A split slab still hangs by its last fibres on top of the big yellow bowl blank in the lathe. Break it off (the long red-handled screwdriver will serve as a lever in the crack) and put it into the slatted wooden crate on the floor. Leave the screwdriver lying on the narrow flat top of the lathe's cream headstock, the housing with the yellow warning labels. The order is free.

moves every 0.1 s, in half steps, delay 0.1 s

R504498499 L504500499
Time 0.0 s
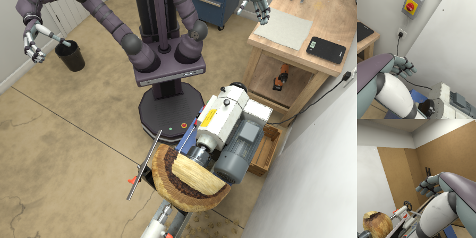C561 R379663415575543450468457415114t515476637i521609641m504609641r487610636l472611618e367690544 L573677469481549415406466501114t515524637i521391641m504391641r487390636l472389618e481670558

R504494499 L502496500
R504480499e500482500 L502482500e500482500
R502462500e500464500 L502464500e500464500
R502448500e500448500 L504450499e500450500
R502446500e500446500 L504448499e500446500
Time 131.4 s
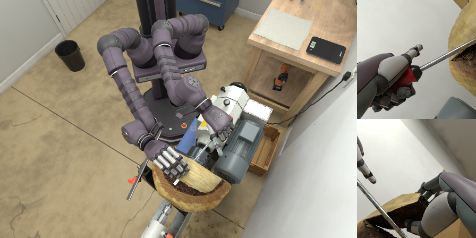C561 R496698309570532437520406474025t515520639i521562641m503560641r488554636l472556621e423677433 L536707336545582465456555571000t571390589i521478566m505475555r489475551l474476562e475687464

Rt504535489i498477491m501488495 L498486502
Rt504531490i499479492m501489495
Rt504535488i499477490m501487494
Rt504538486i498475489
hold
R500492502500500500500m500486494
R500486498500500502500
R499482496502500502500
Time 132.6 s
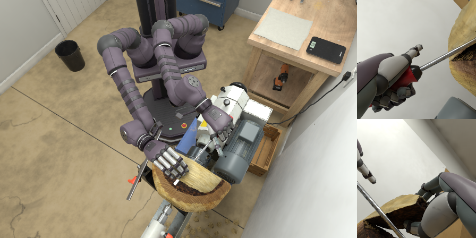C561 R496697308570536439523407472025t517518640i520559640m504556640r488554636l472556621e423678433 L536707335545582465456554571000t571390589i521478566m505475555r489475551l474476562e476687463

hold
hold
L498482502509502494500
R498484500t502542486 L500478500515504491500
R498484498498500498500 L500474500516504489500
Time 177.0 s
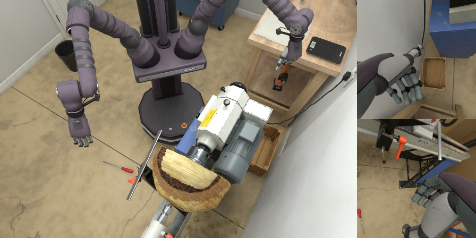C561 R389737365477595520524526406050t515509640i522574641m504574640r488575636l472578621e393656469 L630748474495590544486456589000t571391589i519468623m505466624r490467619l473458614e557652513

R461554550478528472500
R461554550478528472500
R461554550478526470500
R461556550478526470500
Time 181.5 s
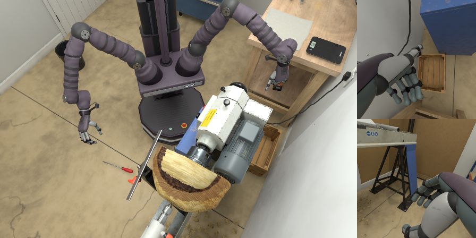C561 R368820394537586466466479408050t515509640i522574641m504574640r488575636l472578621e373707486 L630794474495590544486456589000t571391589i519468623m505466624r490467619l473458614e557697510

R500550502e500552500 L500550502e500552500
R500548502e502550500 L498548502e498552502
R500550502e500552500 L500552500e500552500
R500552502e498552500 L500552500e500552500
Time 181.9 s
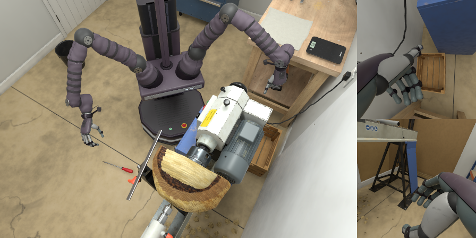C561 R368829394537586466466479408050t515509640i522574641m504574640r488575636l472578621e373716486 L630803474495590544486456589000t571391589i519468623m505466624r490467619l473458614e557706510

R500550502e500552500 L500550502e500552500
R500552500e500552500 L500550502e500552500
R498550502e502552500 L500550502e498552502
R500552500e500554500 L500552502e500552500
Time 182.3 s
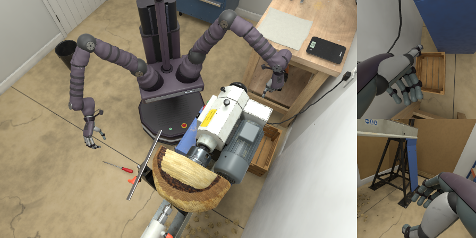C561 R368839394537586466466479408050t515509640i522574641m504574640r488575636l472578621e373725486 L630812474495590544486456589000t571391589i519468623m505466624r490467619l473458614e557715510

R500552502e500554500 L498552502e500552500
R500552502e498554500 L498554502e500552500
R500548502e502550500 L498550500e500552500
R500548500e502550500 L500548502e500552500
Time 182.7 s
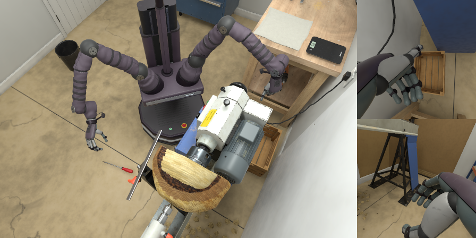C561 R368848394537586466466479408050t515509640i522574641m504574640r488575636l472578621e373734486 L630821474495590544486456589000t571391589i519468623m505466624r490467619l473458614e557724510

R500550500e500552500 L500550502e500552500
R500550502e500552500 L500550502e500552502
R500550502e500552500 L500550500e500552500
R500550502e500552500 L500552502e500552500
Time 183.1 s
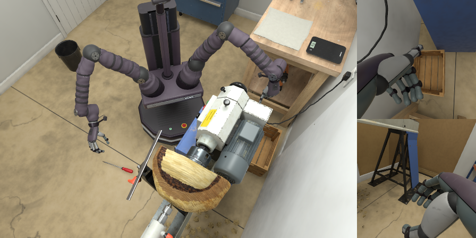C561 R368856394537586466466479408050t515509640i522574641m504574640r488575636l472578621e373743486 L630830474495590544486456589000t571391589i519468623m505466624r490467619l473458614e557733510

R498550502e500552500 L500550502e500552500
R498550500e500552500 L500552502e500552500
R498550500e500552500 L500552500e500552500
R500550500e502552500 L500550500e500552500
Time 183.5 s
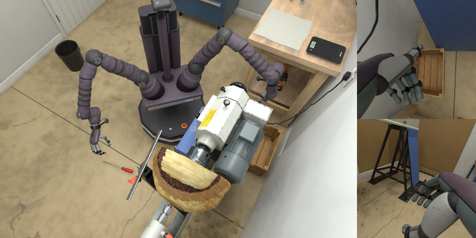C561 R368865394537586466466479408050t515509640i522574641m504574640r488575636l472578621e373752486 L630839474495590544486456589000t571391589i519468623m505466624r490467619l473458614e557742510

R500544502e506548501 L500544502e499552504
R500538502e511542502 L500536502e498548509
R500528502e509534502 L500528502e499538506
R500520502e504524501 L500522500e498526502
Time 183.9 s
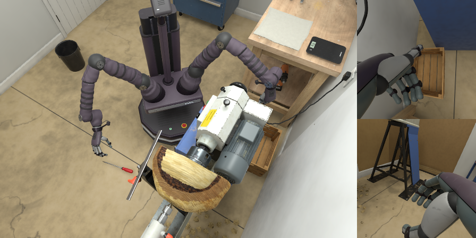C561 R368873394537587466466479408050t515509640i522574641m504574640r488575636l472578621e374760486 L630846475495590544486456589000t571391589i519468623m505466624r490467619l473458614e557750511

R500512500e500514500 L500514500e500514500
Le500506498
hold
hold
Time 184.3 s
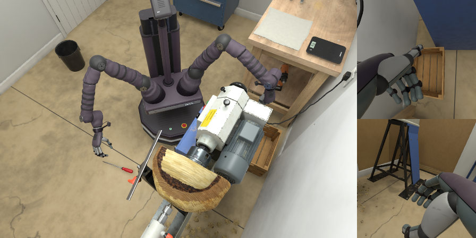C561 R368874394537586466466479408050t515509640i522574641m504574640r488575636l472578621e374761486 L630848474495590544486456589000t571391589i519468623m505466624r490467619l473458614e557752511

R499526504
R499556506
R498592509
R496612511
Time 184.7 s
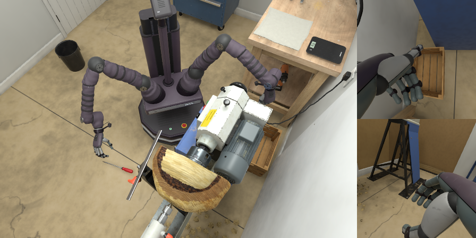C561 R368882395537587466466479408050t515509640i522574641m504574640r488575636l472578621e368767485 L630848474495590544486456589000t571391589i519468623m505466624r490467619l473458614e557752511

R496624513
R496626513e413612494
R496626513e420618497
R496628513
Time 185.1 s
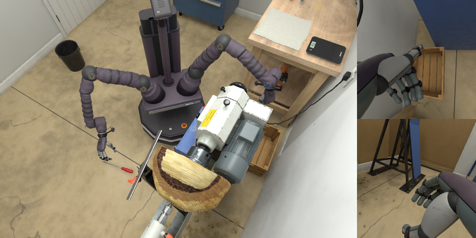C561 R368904397537586466466479408050t515509640i522574641m504574640r488575636l472578621e353786484 L630848474495590544486456589000t571391589i519468623m505466624r490467619l473458614e557752511

R496628513
R498628511
R496626513e460620493 L500500502
R496628513e468620494
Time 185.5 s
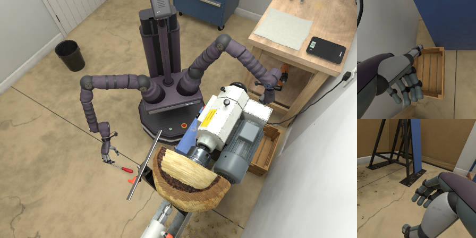C561 R367927399537586466466479408050t515509640i522574641m504574640r488575636l472578621e343806482 L630848474495590544486456589000t571391589i519468623m505466624r490467619l473458614e557752511

R496626513e477620494
R496628511e486622489
R496626511e492620489
R498626513e500616490
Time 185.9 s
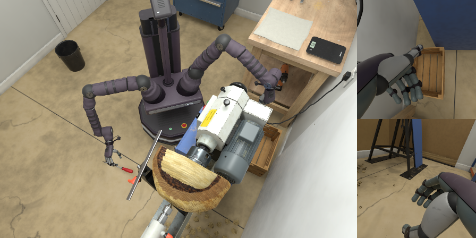C561 R366949400538586466466479408050t515509640i522574641m504574640r488575636l472578621e340828480 L630848474495590544486456589000t571391589i519468623m505466624r490467619l473458614e557752511

R496626513e508616488
R496626513e515616491
R498618511
R498608511
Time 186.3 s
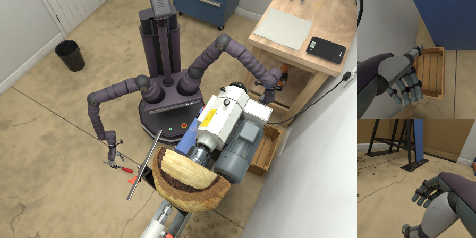C561 R366971402538586466466479408050t515509640i522574641m504574640r488575636l472578621e342848478 L630848474495590544486456589000t571391589i519468623m505466624r490467619l473458614e557752511

R498586509
R499566506
R499540504
hold
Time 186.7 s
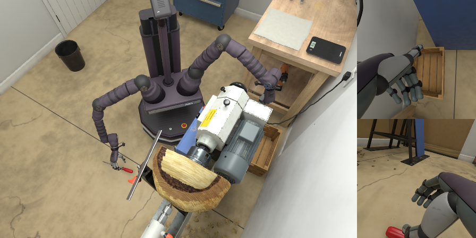C561 R366984404538586466466479408050t515509640i522574641m504574640r488575636l472578621e346859476 L630848474495590544486456589000t571391589i519468623m505466624r490467619l473458614e557752511

R498504500
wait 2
R500498500502500500500
hold
R502510500
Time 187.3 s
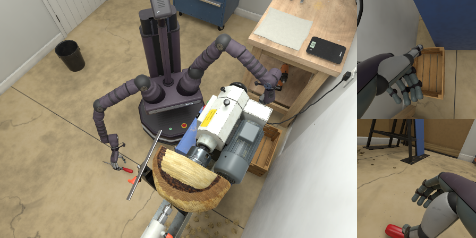C561 R365985404537587467466479408050t515509640i522574641m504574640r488575636l472578621e346860476 L630848474495590544486456589000t571391589i519468623m505466624r490467619l473458614e557752511

R502532500
R504554497
R506572497
R507578495
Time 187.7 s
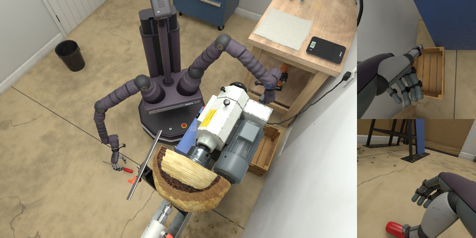C561 R366991403538587467466480408050t515509640i522574641m504574640r488575636l472578621e350867474 L630848474495590544486456589000t571391589i519468623m505466624r490467619l473458614e557752511

R507578495
R505570495
R504560497
R504540497
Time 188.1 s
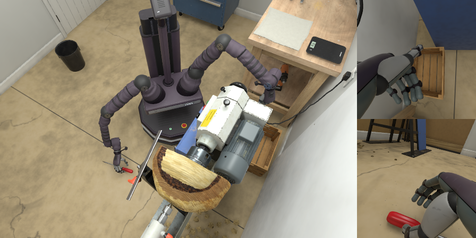C561 R367999402538586467466480408050t515509640i522574641m504574640r488575636l472578621e358880471 L630848474495590544486456589000t571391589i519468623m505466624r490467619l473458614e557752511

R502522500
hold
hold
R500498500500498500500
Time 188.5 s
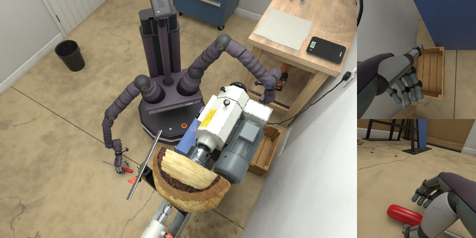C561 R367999402538587467466480408050t515509640i522574641m504574640r488575636l472578621e361883471 L630848474495590544486456589000t571391589i519468623m505466624r490467619l473458614e557752511

hold
R500498500
hold
hold
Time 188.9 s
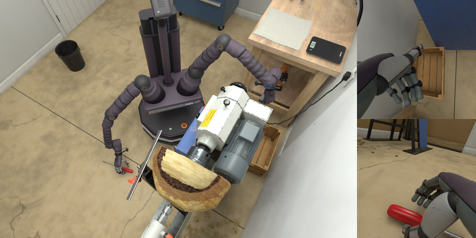C561 R367999402538587467467480408050t515509640i522574641m504574640r488575636l472578621e361883471 L630848474495590544486456589000t571391589i519468623m505466624r490467619l473458614e557752511

hold
hold
R500500498
hold
hold
R500498500
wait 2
R500500500
R500506500
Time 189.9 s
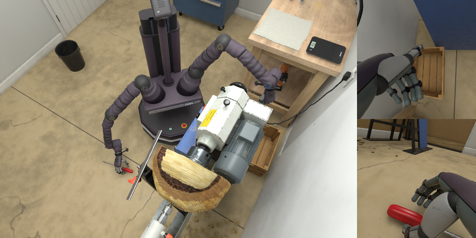C561 R367999402538587467467480408050t515509640i522574641m504574640r488575636l472578621e361883471 L630848474495590544486456589000t571391589i519468623m505466624r490467619l473458614e557752511

R502510500
R502512500
R502512500
R500512498
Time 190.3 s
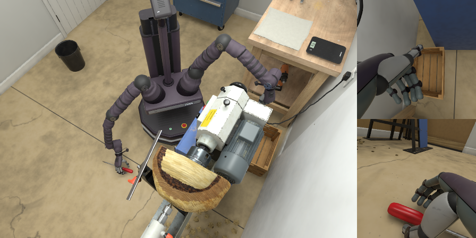C561 R367999402538587467467480408050t515509640i522574641m504574640r488575636l472578621e363885470 L630848474495590544486456589000t571391589i519468623m505466624r490467619l473458614e557752511

R502514500
R500514498
R500514500
R502512500
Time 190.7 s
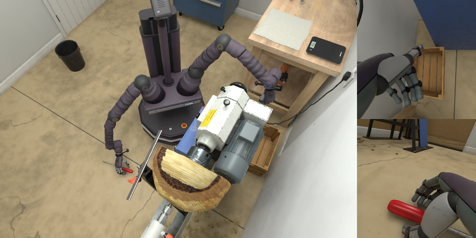C561 R367999402538587467467480408050t516509639i522574641m504574640r488575636l472578621e366888470 L630848474495590544486456589000t571391589i519468623m505466624r490467619l473458614e557752511

R502498500
Rt497500500
hold
R500498500
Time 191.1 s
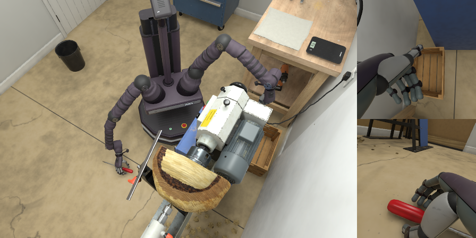C561 R367999402538587468467480408050t515509639i522574641m504574640r488575636l472578621e366887470 L630848474495590544486456589000t571391589i519468623m505466624r490467619l473458614e557752511

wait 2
R500500500504500499500t499504500i499495500m500496500r500495500l500495500
R500500500508502498500t500504500
Ri500495500m500496500r500495500l500495500
Rt500502500i500495500m500496500r500495500l500495500
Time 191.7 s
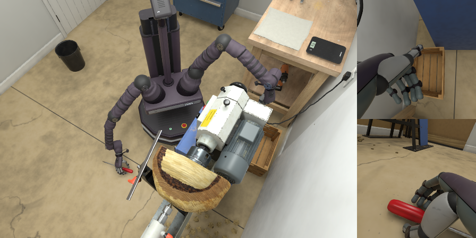C561 R367999402538587470466483408043t515513639i521570641m504571640r488571636l472574621e365886469 L630848474495590544486456589000t571391589i519468623m505466624r490467619l473458614e557752511

Rt500502500i500495500m500496500r500495500l500495500
Rt500504500i500495500m500496500r500495500l500495500
Rt500504500i500495500m500496500r500495500l500494500
Rt500504500i500495500m500496500r500495500l500494500
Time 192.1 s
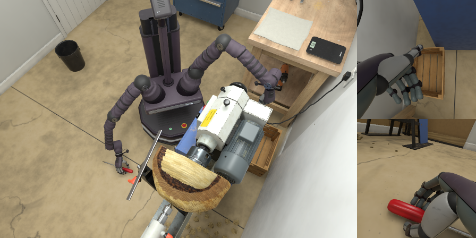C561 R367999402538587470466484408034t515516639i521564641m504566640r488565636l472567621e365886469 L630848474495590544486456589000t571391589i519468623m505466624r490467619l473458614e557752511

Rt500504500i500495500m500496500r500495500l500494499
Rt500504500i500500499m500496500r500495500l500494500
Rt500499500i500501499m500496500r500495500l500494500
Rt500501500i500499500m500501500r500499500l500498500
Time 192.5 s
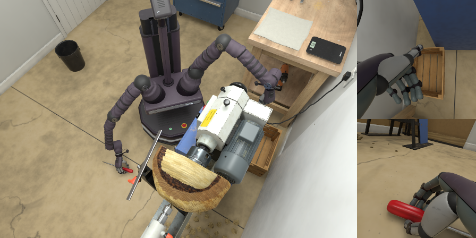C561 R367999402538587470466483408028t515518640i521561641m504561640r488559636l472560621e365886469 L630848474495590544486456589000t571391589i519468623m505466624r490467619l473458614e557752511

Rt501517497i499490498m500497499r500498499
Rt502532491i499483494m500493497r500496498
Rt503534489i499481492m500491496r501495498l500498499
Rt502533489i499479492m500490496l500497499
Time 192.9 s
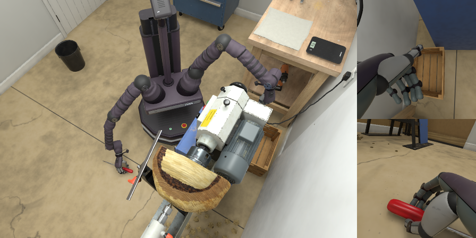C561 R367999402538587470466483407023t516522639i521560641m504561640r487557636l472559621e365886469 L630848474495590544486456589000t571391589i519468623m505466624r490467619l473458614e557752511

Rt502534489i498478491m500489496r501494498
hold
hold
hold
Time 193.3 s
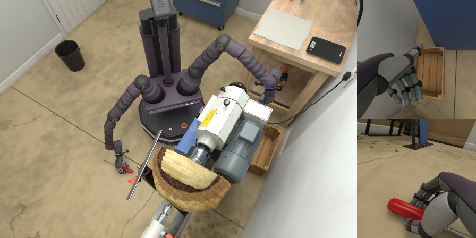C561 R367999402538587470466483407023t516522639i521560641m503559640r488556636l472556620e365886469 L630848474495590544486456589000t571391589i519468623m505466624r490467619l473458614e557752511

R500474500t502536487i499477490
R500448500t502537487m501490495
R498418500t501537486
R500400500t501538486i498476490m501489495r500494498
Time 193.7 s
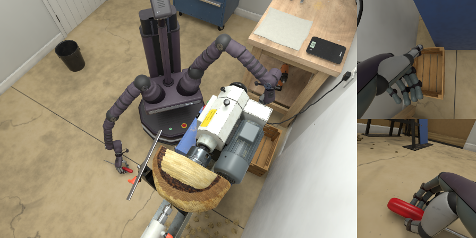C561 R367999402538587470466483408023t516522639i522559641m504559640r488556636l472556620e359879470 L630848474495590544486456589000t571391589i519468623m505466624r490467619l473458614e557752511

R500392502500498500500
R502392502
R502406502r501493497
R500426502
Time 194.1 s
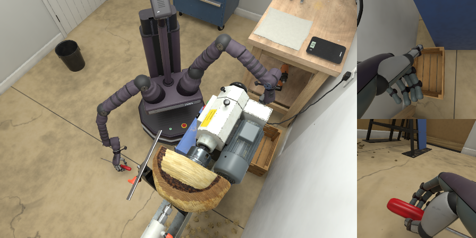C561 R367990402538588470466483407022t516522639i523559641m504559640r487556636l472556620e348862474 L630848474495590544486456589000t571391589i519468623m505466624r490467619l473458614e557752511

R500454500
R500478500
hold
hold
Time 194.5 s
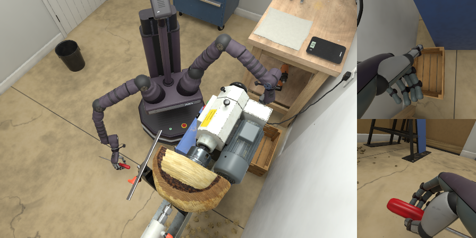C561 R367983402538587470466483407022t516522639i523559641m504559640r487556636l472556620e346857475 L630848474495590544486456589000t571391589i519468623m505466624r490467619l473458614e557752511

hold
hold
R501468496500498500500
R503434493500496500500t500538486r501493497l501500500
R504398487500494502500
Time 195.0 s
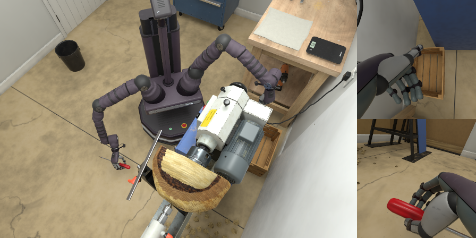C561 R368981402539587470467483407022t516522639i523559641m504559640r487556636l472556620e345853475 L630848474495590544486456589000t571391589i519468623m505466624r490467619l473458614e557752511

R508380486500494502500
R509366484500492500500
R509362484500492500500
R509360484500492500500
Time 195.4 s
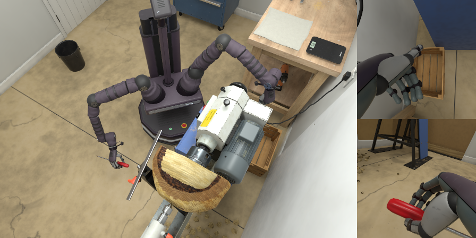C561 R369960399539588472470483406022t516522639i523559641m504559640r487556636l473556620e342833475 L630848474495590544486456589000t571391589i519468623m505466624r490467619l473458614e557752511

R511362484500492500500
R509362484502492500500
R509362484502490500500
R509360482500490500500
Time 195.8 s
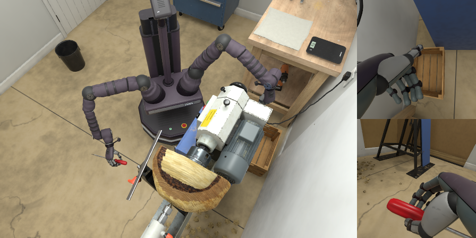C561 R370937397541588474474484405022t516522639i523559641m504559640r487556636l473556620e345810474 L630848474495590544486456589000t571391589i519468623m505466624r490467619l473458614e557752511

R509362484500490500500
R509362484500492500500
R511362484500492500500
R509362484500492500500i496476489m501489494r502492496
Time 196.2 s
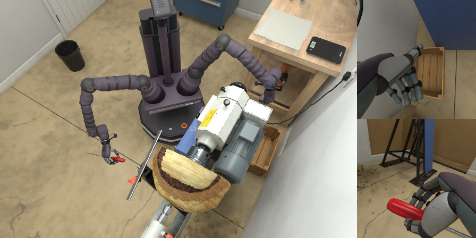C561 R372913394542588476480483404022t516522639i523559641m504559640r487556636l473556620e354788474 L630848474495590544486456589000t571391589i519468623m505466624r490467619l473458614e557752511

R509362484500492500500
R509362484500492500500
R509362484502492500500t500538486r501494497
R509362484502492500500
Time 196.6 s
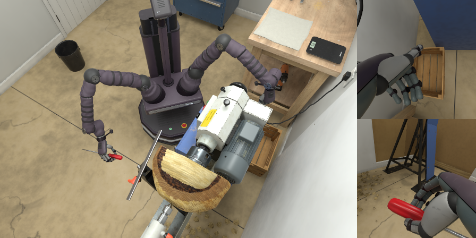C561 R373889391543587478484483403022t516522639i519559641m504559640r488555636l473556620e368770476 L630848474495590544486456589000t571391589i519468623m505466624r490467619l473458614e557752511

R509362484500492500500
R507368484500492502500
R508380486500492502500
R506400489
